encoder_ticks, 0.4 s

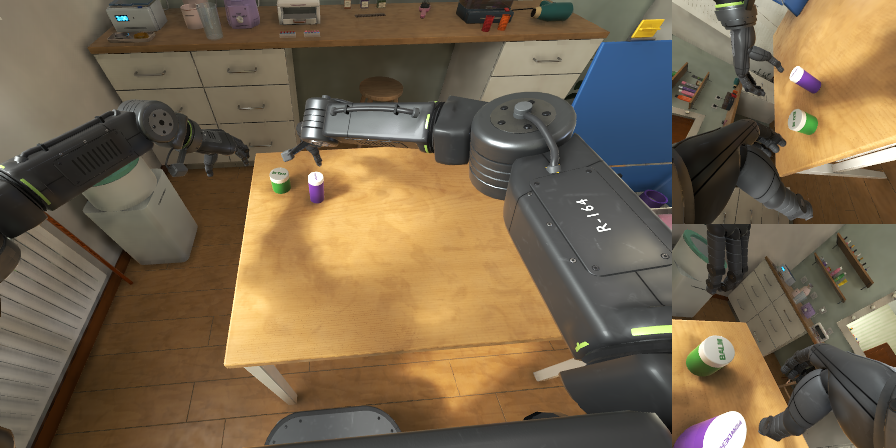R joints 93 9 -109 66 52 -48 55, 693 9 116, 24 -13 -96, 91 37 18, 60, tips 12 3 104, 18 75 105, 3 76 105, -11 76 102, -23 77 91. L joints 80 43 -84 73 94 -47 -45, 663 209 106, 28 13 -95, -44 90 0, 72, tips 12 3 105, 18 -81 106, 3 -81 106, -11 -82 102, -24 -82 89. Torso joints 680. Base. Camera 131 -5 543, 62 -5 -79, -8 -100 0
3105,2151,812,2801,2645,1507,2677,60,12,3,104,18,75,105,3,76,105,-11,76,102,-23,77,91,2955,2532,1096,2873,3113,1508,1540,72,12,3,105,18,-81,106,3,-81,106,-11,-82,102,-24,-82,89,680,0,0,2048

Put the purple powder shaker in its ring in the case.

3120,2196,809,2929,2596,1455,2756,61,12,2,104,18,76,105,3,76,105,-11,76,102,-24,77,91,2955,2532,1096,2873,3113,1509,1540,71,12,2,105,18,-81,106,3,-81,106,-11,-82,102,-24,-82,89,680,0,0,2048
